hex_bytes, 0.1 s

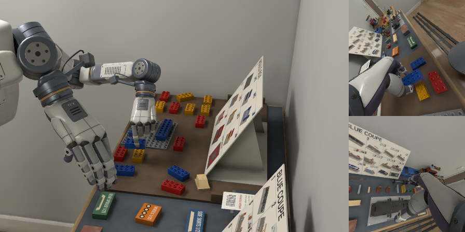R -147 519 796, 0 100 0, 77 0 -63, 96, tips 15 -12 123, 21 106 124, 4 106 125, -13 107 122, -28 104 102. L -94 795 1382, 1 100 -1, 6 1 100, 15, tips 15 -26 124, 16 -68 125, 7 -45 63, -10 -42 56, -22 -42 51. Base. Camera 1742, 1 45 89, 100 -2 0

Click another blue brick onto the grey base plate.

80080080080080080000080080080080080080080080080080080080080080080082C91281180380784FFF480080080080680D801800800800800800800800800800800800800
